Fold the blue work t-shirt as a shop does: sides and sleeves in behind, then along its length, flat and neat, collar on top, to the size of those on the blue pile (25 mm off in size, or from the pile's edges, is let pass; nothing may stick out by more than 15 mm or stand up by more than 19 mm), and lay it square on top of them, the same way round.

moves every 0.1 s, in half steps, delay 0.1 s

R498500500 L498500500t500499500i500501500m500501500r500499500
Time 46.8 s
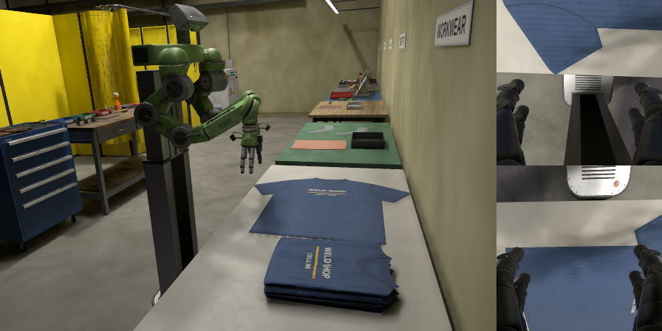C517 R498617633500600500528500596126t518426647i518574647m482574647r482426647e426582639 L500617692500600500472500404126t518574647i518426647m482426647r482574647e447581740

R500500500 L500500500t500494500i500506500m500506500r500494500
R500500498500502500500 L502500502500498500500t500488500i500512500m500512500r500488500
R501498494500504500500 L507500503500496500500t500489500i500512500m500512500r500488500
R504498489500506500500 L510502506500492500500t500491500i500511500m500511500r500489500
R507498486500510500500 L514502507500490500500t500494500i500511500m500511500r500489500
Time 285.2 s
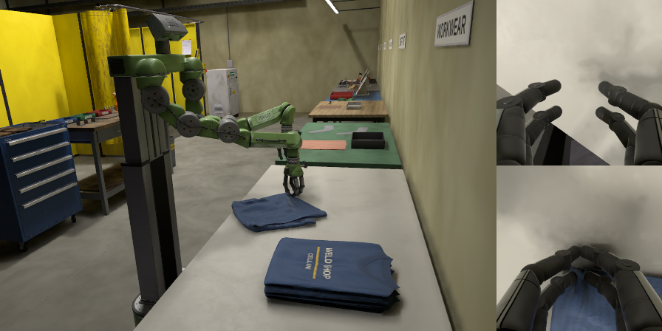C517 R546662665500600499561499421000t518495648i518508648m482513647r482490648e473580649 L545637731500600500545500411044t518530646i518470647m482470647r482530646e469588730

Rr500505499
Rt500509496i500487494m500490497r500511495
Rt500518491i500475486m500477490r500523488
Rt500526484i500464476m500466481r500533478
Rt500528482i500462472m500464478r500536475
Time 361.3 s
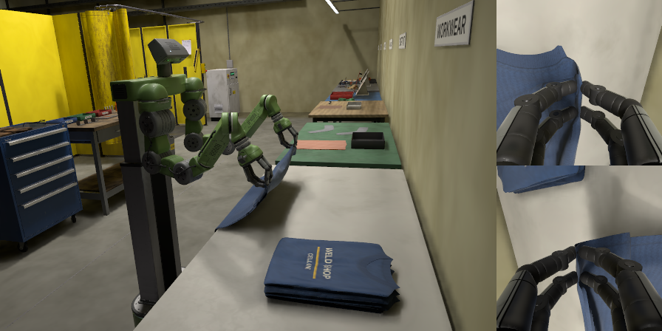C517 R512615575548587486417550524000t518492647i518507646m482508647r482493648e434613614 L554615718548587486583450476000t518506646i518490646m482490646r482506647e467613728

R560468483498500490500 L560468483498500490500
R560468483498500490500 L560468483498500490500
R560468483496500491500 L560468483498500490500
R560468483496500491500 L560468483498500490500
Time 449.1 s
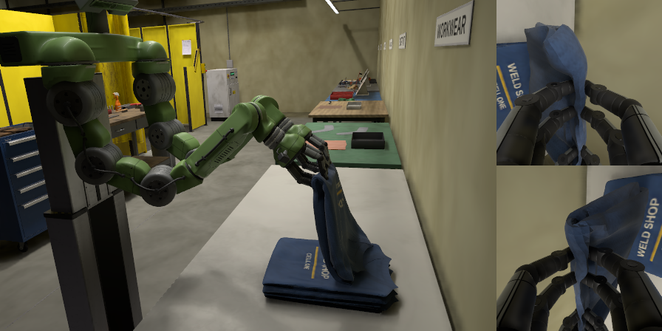C517 R547583489575566492436575517004t518491647i518511647m482508647r482492647e436585492 L555584519569566471564425483002t519508647i518490647m482490647r482506647e456589565

R527464523 L530462524
R527468523 L527464523500500500500
R525468521500500500500 L525468521
R523470520 L523472520
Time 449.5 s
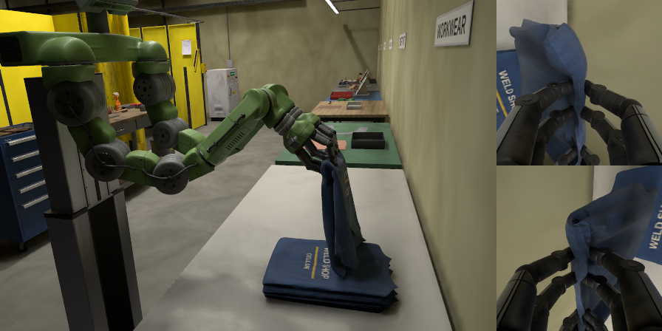C517 R554576494574566491436575517004t518491647i518511647m482508647r482492647e444578495 L562576524568567471565426483002t519508647i518490647m482490647r482506647e463583565

R518474518500502500500 L520476518
R516478515 L518478517500502500500
R513482513 L515480513
R508486510 L511484512
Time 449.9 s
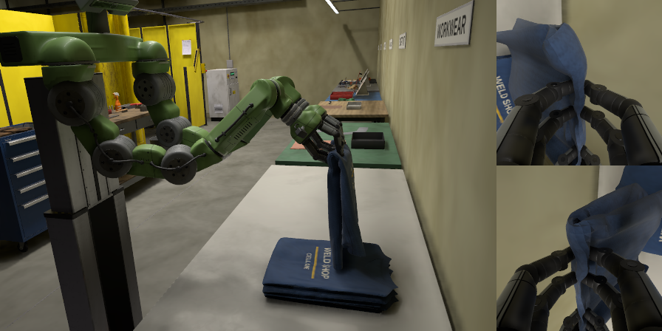C517 R559570498574567490436574518004t518491647i518511647m482508647r482492647e449573497 L567571528568567470565426482002t519508647i518490647m482490647r482506647e468579566

R506486509 L506488509
R503490505 L503490505
R500492502
R498496500 L498496500
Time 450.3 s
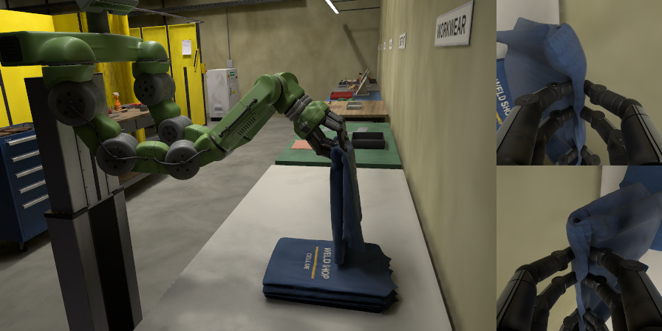C517 R561568500574567490436574518004t518491647i518511647m482508647r482492647e451570498 L570569530568567470565426482002t519508647i518490647m482490647r482506647e471577567

hold
hold
hold
hold
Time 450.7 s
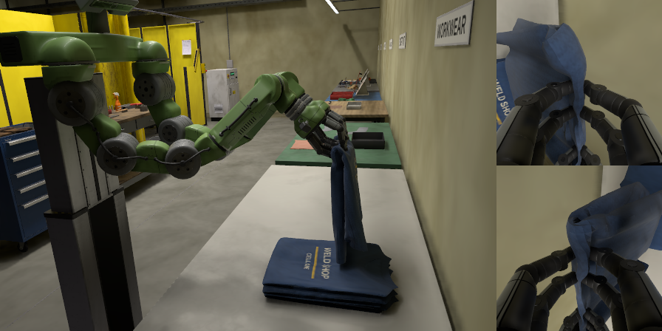C517 R562568500574566490436574518004t518491647i518511647m482508647r482492647e451570499 L570569530568567470565426482002t519508647i518490647m482490647r482506647e471577567

R495498497 L496496499
hold
hold
hold
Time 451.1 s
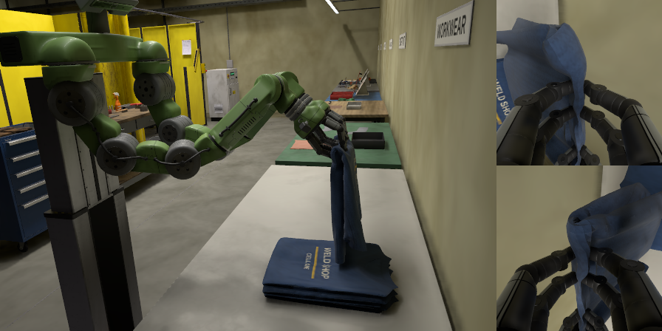C517 R561568500574566490436574518004t518491647i518511647m482508647r482492647e451570498 L570569530568567470565426482002t519508647i518490647m482490647r482506647e471577567

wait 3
B500503500
B500508500
B499515500
B498521500
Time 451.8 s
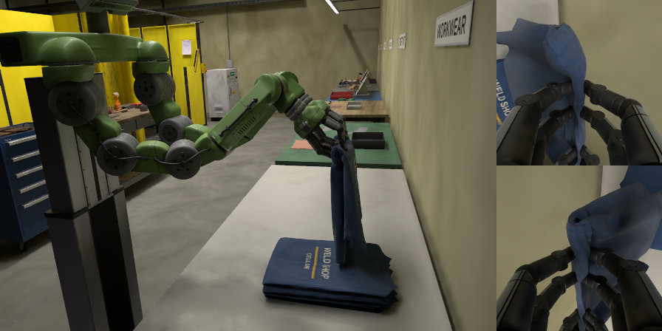C517 R562568500574566491436574518004t518491647i518511647m482508647r482492647e452570500 L570569530568567470565426482002t519508647i518490647m482490647r482506647e471577569

L498498509500500500500 B498527500
B498533501
B498539501
B497544501
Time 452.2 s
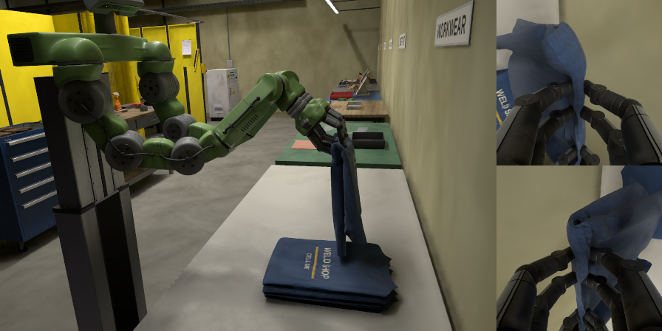C517 R564568511574566491436574518004t518491647i518511647m482508647r482492647e454570510 L572568541568567470565426482002t519508647i518490647m482490647r482506647e473576579

B497549500
B497552500
B497556500
B496559501
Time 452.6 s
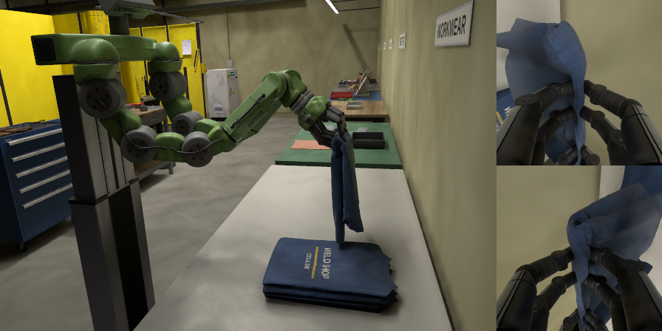C517 R568568531574566491436574518004t518491647i518511647m482508647r482492647e458570530 L576569561568567470565426482002t519508647i518490647m482490647r482506647e477576599

B496562501
B496564501
R497496503 B496566501
L498498502 B496566501
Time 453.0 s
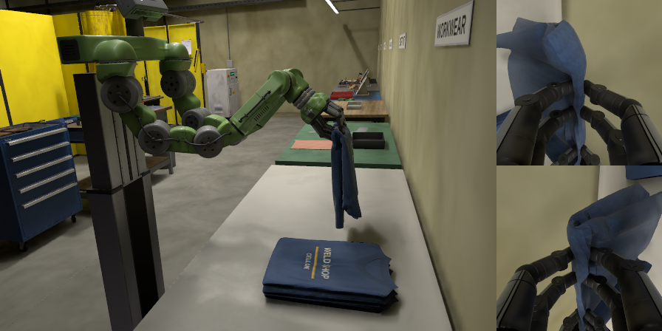C517 R574568557574566491436574518004t518491647i518511647m482508647r482492647e464570556 L582569587568567470565426482002t519508647i518490647m482490647r482506647e483576624

B496566501
B496565501
B496564501
B497562500
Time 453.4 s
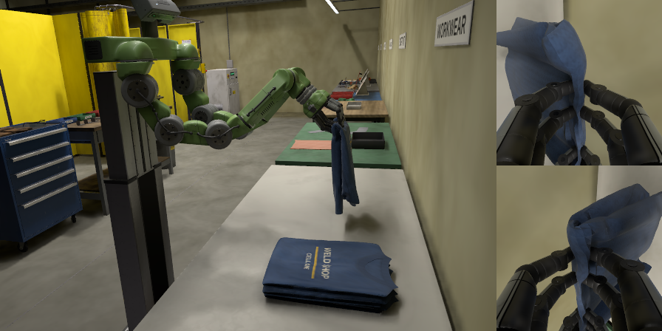C517 R580568586574566491435574518004t518491647i518511647m482508647r482492647e470570583 L588569616568567471565426483002t519508647i518490647m482490647r482506647e489576652

B497560500
B497556501
B496553501
B497548501
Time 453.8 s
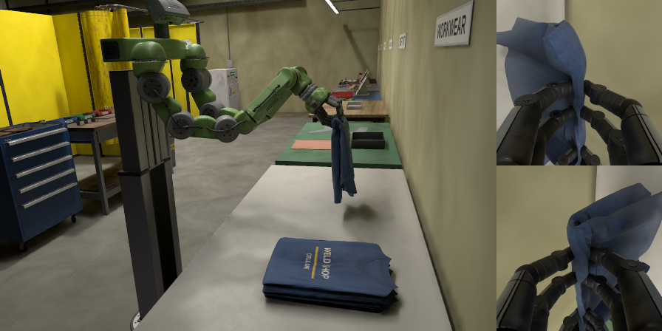C517 R585568611574566491435574517004t518491647i518511647m482508647r482492647e475570608 L593569641568567471565426483002t519508647i518490647m482490647r482506647e494576677

B497544500
B498539500
B498534500
B498527501
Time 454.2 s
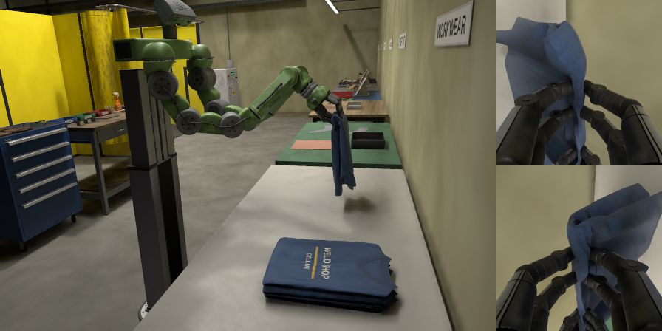C517 R589568630574566491435574517004t518491647i518511647m482508647r482492647e479570627 L597569660568567471565426483002t519508647i518490647m482490647r482506647e498576696

B498521501
B499515500
B500509500
hold
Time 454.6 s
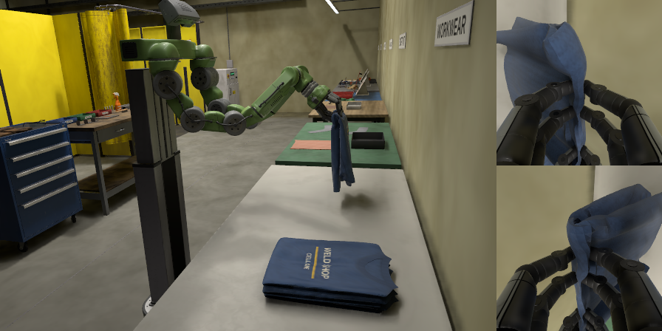C517 R591568640574566491435574517004t518491647i518511647m482508647r482492647e481570637 L599569670568567471565426483002t519508647i518490647m482490647r482506647e499576705

hold
hold
hold
hold
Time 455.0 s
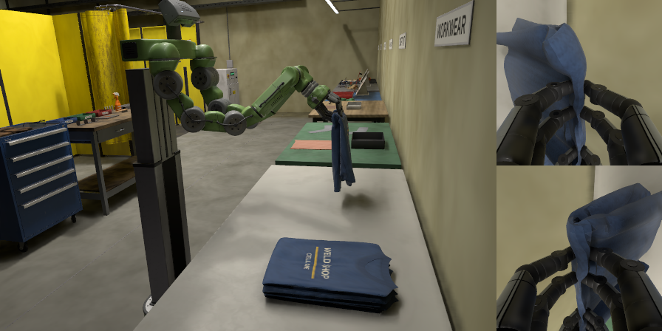C517 R591568640574566491435574517004t518491647i518511647m482508647r482492647e481570637 L599569670568567471565426483002t519508647i518490647m482490647r482506647e500576706

R497498503
hold
hold
hold
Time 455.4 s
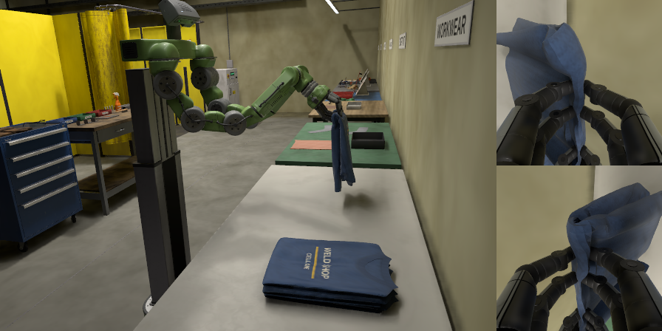C517 R591568640574566491435574517004t518491647i518511647m482508647r482492647e481570637 L599569671568567471565426483002t519508647i518490647m482490647r482506647e500576706

hold
hold
hold
hold
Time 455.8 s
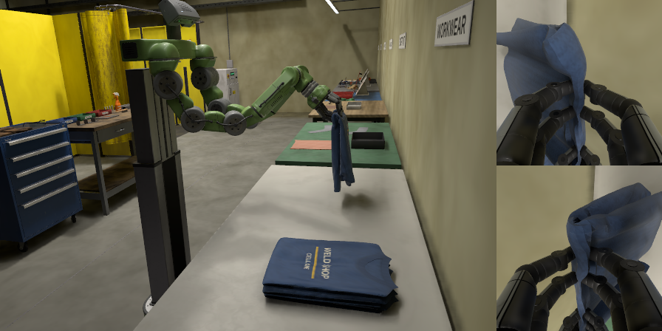C517 R591568640574566491435574517004t518491647i518511647m482508647r482492647e481570637 L599569670568567471565426483002t519508647i518490647m482490647r482506647e500576706

hold
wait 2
R498502498 L498498498
R500506500 L500500498
R504512499 L503508497500500498500
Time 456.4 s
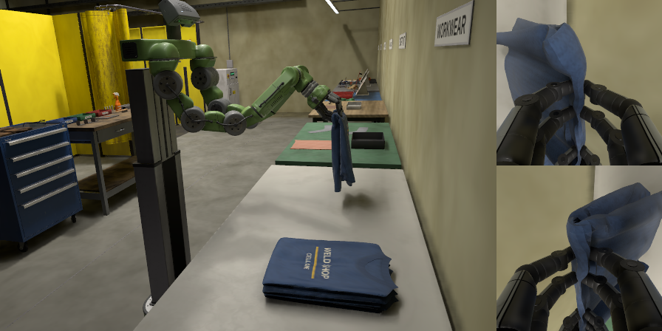C517 R591568640574566491435574517004t518491647i518511647m482508647r482492647e481570637 L599569670568567471565426483002t519508647i518490647m482490647r482506647e500576706

R508516498500500498500 L508514498
R508522498 L508520498500500498500
R508524498500500498500 L508524498
R508528498 L508530500500500498500
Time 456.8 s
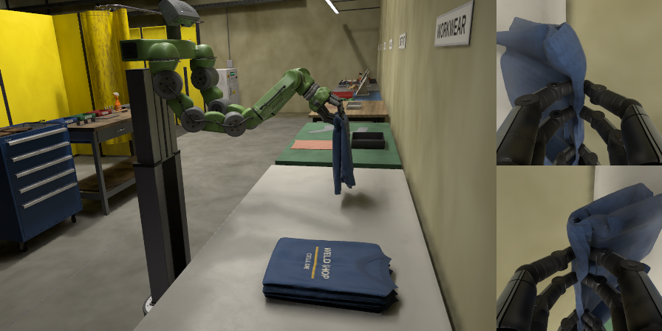C517 R593572640575566491436575517004t518491647i518511647m482508647r482492647e481571637 L601572670569566471564425483002t519508647i518490647m482490647r482506647e500578706

R504532499500500498500 L506532501
R500536500 L500536502
R493538504 L493536504
R479536507500500502500 L479538507502500500500
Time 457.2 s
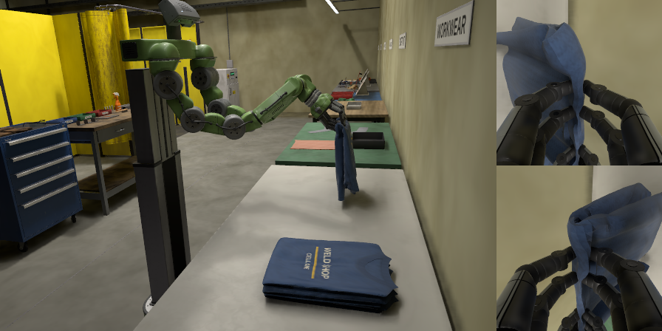C517 R595579640575565491436575517004t518491647i518511647m482508647r482492647e480574637 L603579670569566470564425483002t519508647i518490647m482490647r482506647e498581707

R463538510501500504500 L463538510502500502500
R452536513501500504500 L452536513501500504500
R444534516501500506500 L444534516501500506500
R440530517502500508500 L440528517502500508500
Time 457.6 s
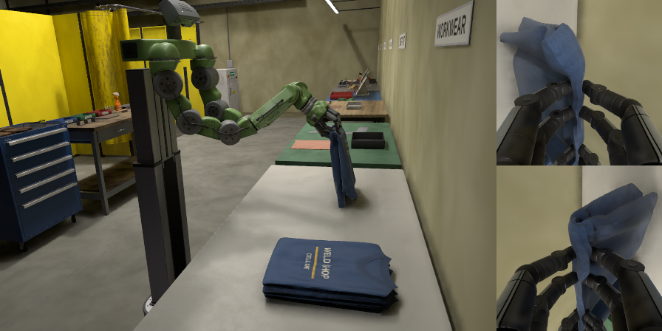C517 R589587642574567491435574518004t518492647i518511647m482508647r482492647e474581637 L597587672568567471565426483002t519508647i518490647m482490647r482506647e491587709

R438526518502500508500 L438524518502500508500
R434524517502500508500 L434524518502500508500
R432524517502500508500 L431524519504500509500
R430528517502500510500 L430528517504500509500
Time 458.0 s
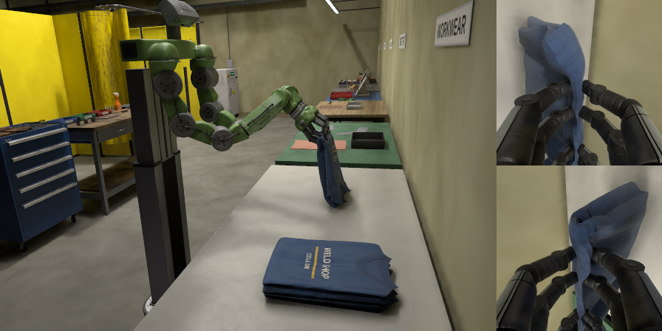C517 R576594646570571492431570518004t518492647i518511647m482508647r482492647e465587638 L584593676565570472568429482002t519508647i518490647m482490647r482506647e482593712

R432532519502500510500 L432532517502500510500
R434540518502500510500 L434540518502500510500
R437544520502500510500 L437544520504500509500
R438550518502500510500 L438550518504500509500
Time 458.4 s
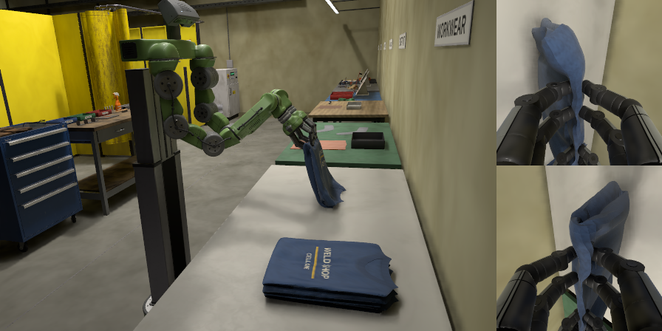C517 R562601650566575494427566520003t518492646i518511647m482508647r482492647e455592638 L570601680560575473573434481002t519508647i518490647m482490647r482506647e471598716

R438554518502500510500 L438554518502500510500
R440556517502500510500 L440556517502500510500
R440556515502500510500 L440554517502500510500
R442556515502500510500 L442554515502500510500
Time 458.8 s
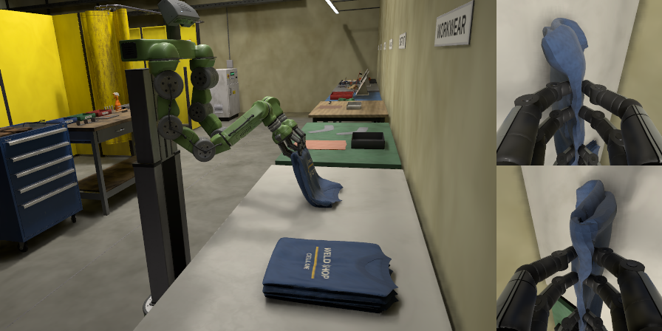C517 R549612654561579495423561520003t518492646i518511647m482508647r482492647e445597637 L557612684555579475577440480002t519508647i518490647m482490647r482506647e459602720

R444556514502500510500 L442556515502500510500
R446554514502500510500 L446556514504502509500
R445556512502500510500 L446556514504500509500
R447556512502500510500 L448554514502500510500
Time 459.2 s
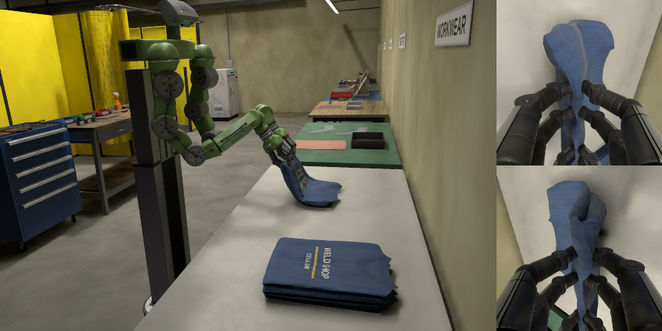C517 R537624657555583496419555521003t518492646i518511647m482508647r482492647e435601635 L545624688550583476581445478002t519507647i518490647m482490647r482506647e447604723

R450554513502500510500i500463477 L450552513502500510500
R452550513502500510500 L452550513502500510500
R452546513504500509500 L452548513502500510500
R453546510504500507500 L454544512504500507500t500475485
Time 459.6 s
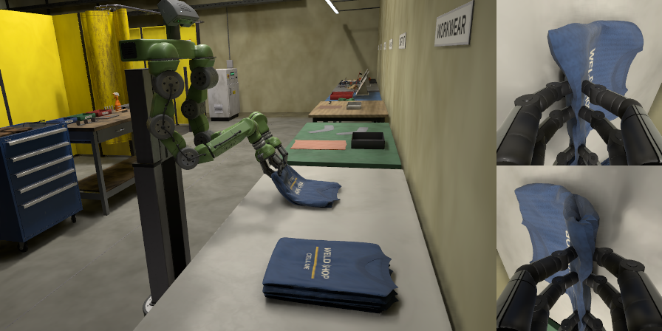C517 R527636660550587497416549522003t518492646i518511647m482508647r482492647e427603633 L534636690544587477584451477002t519507647i518489647m482490647r482506647e437605726

R455544510502500508500 L455542510504500507500
R457538509501500506500 L457540509501500506500
R457536509501500506500 L457536511501500506500
R461534511501500506500 L461532511501500506500
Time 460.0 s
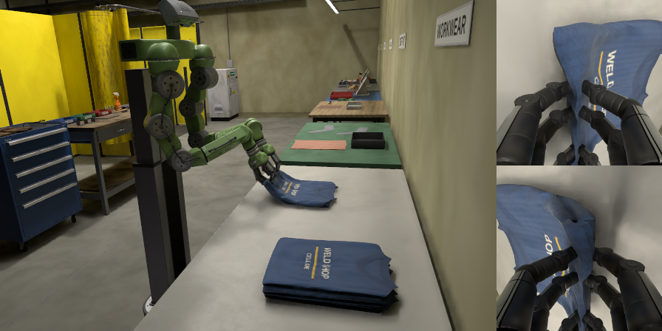C517 R517645663545589499413544523003t518492646i518511647m482508647r482492647e421605630 L525645693539589479587456477002t519507647i518489647m482490647r482506647e429605729

R465530510501500506500 L463530508501500506500
R467528507501500506500 L467528507501500506500
R471524506 L471524508
R475520506501500504500 L475520508501500504500
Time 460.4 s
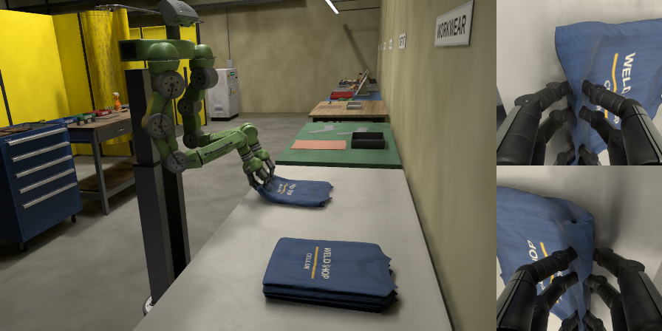C517 R510652665542591500412540524003t518492646i518512647m482508647r482492647e417606628 L518652695536591480589460476002t519507647i518489647m482490647r482506647e422604731

R477518505501500504500 L477518505
R480514504 L482514504500500502500
R486510503500500502500 L486510503500500502500
R492506502 L490506502
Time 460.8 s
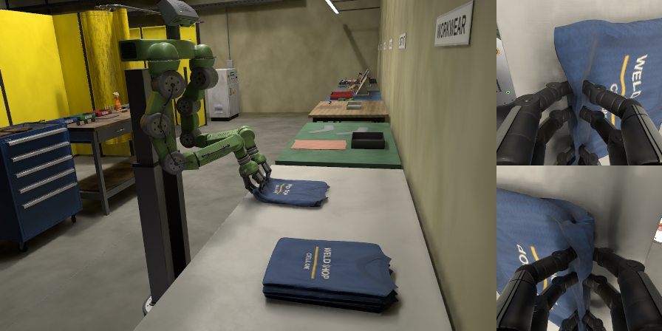C517 R505656666540592500411539524003t518492646i518512647m482508647r482492647e414606627 L513656696534592480589462476002t519507647i518489647m482490647r482506647e419603732

R494504501 L494504501
L496502501
hold
hold
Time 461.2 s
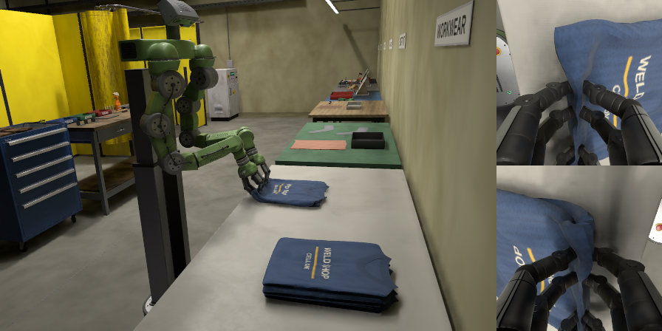C517 R504657666539592500411538524003t518492646i518512647m482508647r482492647e414606626 L512657696534592480589462476002t519507647i518489647m482490647r482506647e418603733

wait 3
R500500500 L500500500
hold
R500500500 L500500502
hold
R500500500
hold
Rt500518489i500470482m500471481r500528482 Lt500481489i500530482m500529482r500471481
Rt500500497i500491494m500493494r500506494 Lt500500497i500508494m500508494r500495494
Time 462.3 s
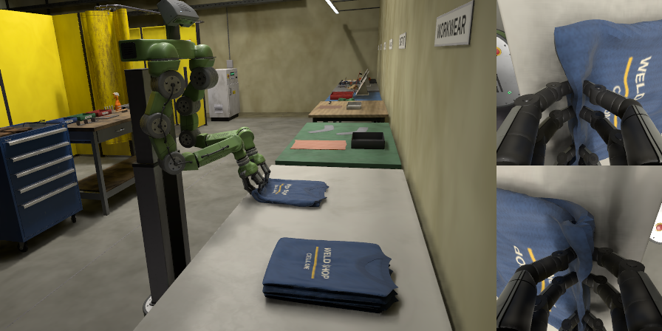C517 R504657666539592500411538524003t518492646i518512647m482508647r482492647e414606626 L512657697534592480589462476002t519507647i518489647m482490647r482506647e418603733

Rt500482500i500513499m500516499r500484499 Lt500518500i500486499m500486499r500518499
Rt500478501i500519500m500522500r500478500 Lt500522500i500480500m500480500r500524500
Rt500478501i500522501m500526501r500475501 Lt500522501i500477501m500478501r500526501
Rt500490501i500513501m500514501r500486501 Lt500510500i500487500m500487500r500515500
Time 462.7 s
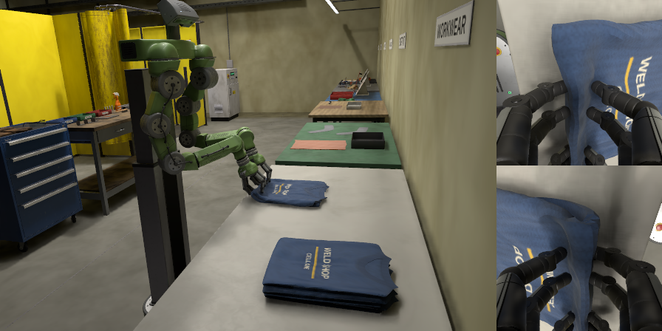C517 R504657666539592500411538524033t518475646i518523646m482522646r482478646e414606626 L512657697533592480589462476032t519525647i518477646m482477646r482522646e418603733

Rt500498500i500504500m500505500r500496500 Lt500502500i500496500m500496500r500505500
Rm500499500 Li500501500r500499500
R498498500t500502500 L498500498
R496498501 L496500499t500499500m500501500
R492498502 L492498502
